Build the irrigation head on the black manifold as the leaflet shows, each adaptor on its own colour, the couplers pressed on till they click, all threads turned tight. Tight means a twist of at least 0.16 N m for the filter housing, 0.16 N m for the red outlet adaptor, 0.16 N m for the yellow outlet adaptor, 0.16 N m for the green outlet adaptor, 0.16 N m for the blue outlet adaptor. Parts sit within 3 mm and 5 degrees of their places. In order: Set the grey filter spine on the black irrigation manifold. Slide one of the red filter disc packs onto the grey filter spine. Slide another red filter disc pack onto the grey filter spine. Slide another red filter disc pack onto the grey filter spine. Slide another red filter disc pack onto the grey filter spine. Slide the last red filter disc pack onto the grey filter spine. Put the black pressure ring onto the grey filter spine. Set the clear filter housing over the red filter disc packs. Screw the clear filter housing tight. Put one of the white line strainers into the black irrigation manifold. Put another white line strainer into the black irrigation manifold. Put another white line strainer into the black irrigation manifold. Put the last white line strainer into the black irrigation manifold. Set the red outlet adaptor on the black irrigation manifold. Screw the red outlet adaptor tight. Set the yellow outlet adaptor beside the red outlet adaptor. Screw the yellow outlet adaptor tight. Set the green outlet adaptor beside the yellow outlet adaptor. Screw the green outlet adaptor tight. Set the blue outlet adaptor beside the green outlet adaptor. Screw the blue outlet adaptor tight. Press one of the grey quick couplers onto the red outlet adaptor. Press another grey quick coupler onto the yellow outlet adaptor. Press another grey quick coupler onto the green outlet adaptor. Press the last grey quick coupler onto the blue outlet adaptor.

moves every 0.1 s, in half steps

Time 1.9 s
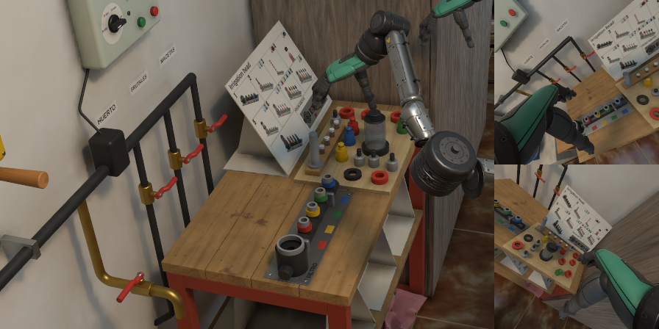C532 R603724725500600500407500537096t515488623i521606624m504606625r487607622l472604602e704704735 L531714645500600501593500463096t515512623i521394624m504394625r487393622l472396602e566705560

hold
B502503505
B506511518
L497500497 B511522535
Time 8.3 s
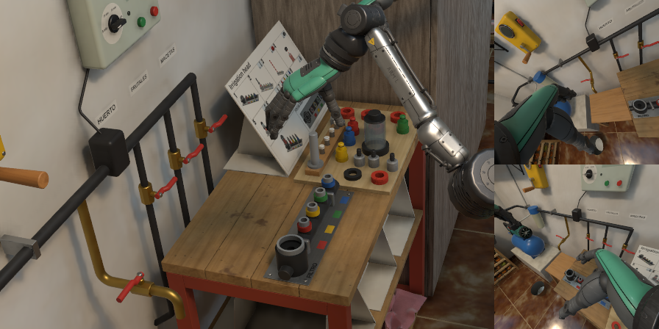C532 R541684639497569428401510513096t515488623i523606624m506606625r490540566l479539560e641663710 L506679565500600501600500498096t515512623i521394624m504394625r487393622l472396602e572683511

R477430439379528477500e490560518
R470416464367530468500e490568518
R461410497358534459500e493570514
R447414537350536450500
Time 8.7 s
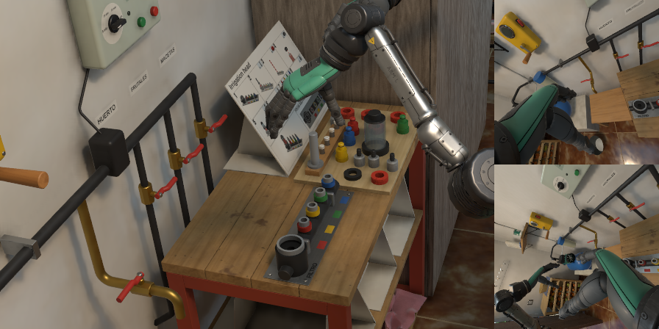C532 R534663633482484403412547509096t515488623i523606624m506606625r490540566l479539560e639675713 L506679565499600501600501498096t515512623i521394624m504394625r487393622l472396602e572683511

R437436578342536443500
R428472615336538434500
R426522639334538429500
R433576650332538424500
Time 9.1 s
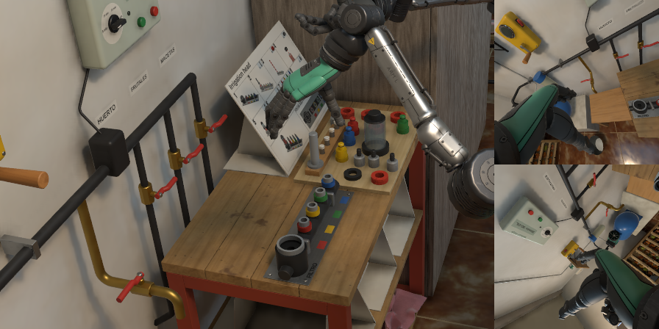C532 R517659660438425476437565459096t515488623i523606624m506606625r490540566l479539560e638692715 L506678565500600501600500498096t515512623i521394624m504394625r487393622l472396602e572683511

R446634644332538422500
R467684624335542419500
R494702595347546423500
R519680572366550434500
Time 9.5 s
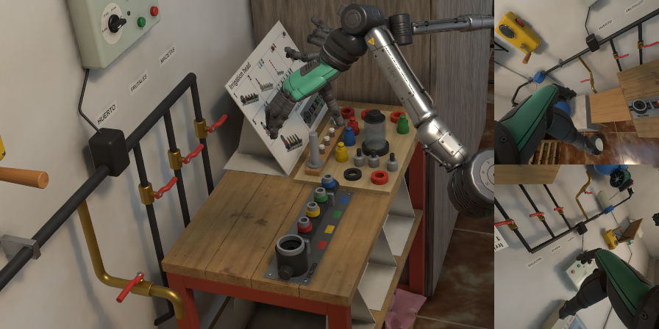C532 R512698687419490557442525422096t515488623i523606624m506606625r490540566l479539560e640707712 L506679565500600501600500498096t515512623i521394624m504394625r487393622l472396602e572683511

R536634559387554448500
R547598554398558458500
R549580547399562467500e491550478
R548572534399564473500e487546476
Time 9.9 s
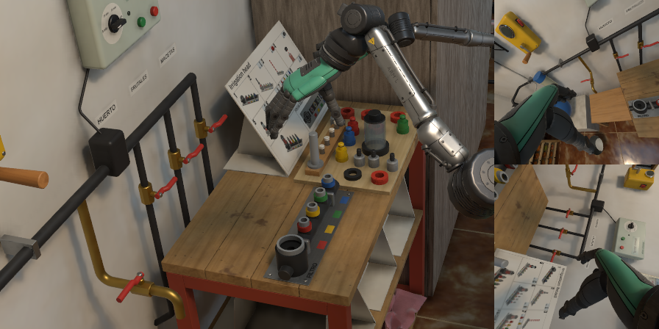C532 R523721698453557567416493447096t515488623i523606624m506606625r490540566l479539560e639720708 L506678565500600501600500498096t515512623i521394624m504394625r487393622l472396602e572683511

R542562519404562477500e485542476
R538552507414556480500e483538477
R535542495424550482500e483532477
R532536488434544481500e484530480
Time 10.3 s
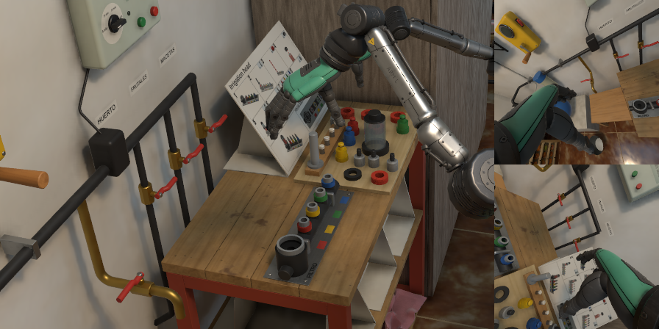C532 R532733697484593533401486491096t515488623i523606624m506606625r490540566l479539560e637728703 L506679565500600501600500498096t515512623i521394624m504394625r487393622l472396602e572683511

R526526486445538483500e485522482
R522524484455532484500
R520516486464526487500
R514512490474518491500
